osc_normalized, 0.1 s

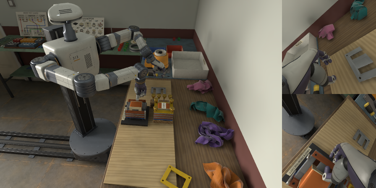R 490 107 90, 29 -44 -85, -51 68 -52, 17, tips 17 24 107, 17 69 108, 6 43 73, -10 41 63, -22 39 57. L 423 446 93, 0 0 -100, -78 -62 0, 42, tips 15 -18 125, 23 -75 125, 6 -76 125, -10 -40 66, -21 -39 60. Base. Camera 1062 -536 807, -51 61 -61, 77 63 -2

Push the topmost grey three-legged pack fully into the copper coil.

[-0.004, 0.002, 0.000, 0.000, 0.000, 0.000, 0.64, 0.000, 0.000, 0.000, 0.000, 0.000, 0.000, 0.000, -0.001, 0.006, 0.000, 0.000, 0.000, 0.001, 0.001, 0.006, 0.000, 0.000, 0.000, 0.000, 0.000, 0.000, 0.13, 0.000, 0.000, 0.000, 0.000, 0.000, 0.000, 0.000, 0.000, 0.000, 0.000, 0.000, 0.000, 0.000, 0.000, 0.000, 0.000, 0.000, 0.000]
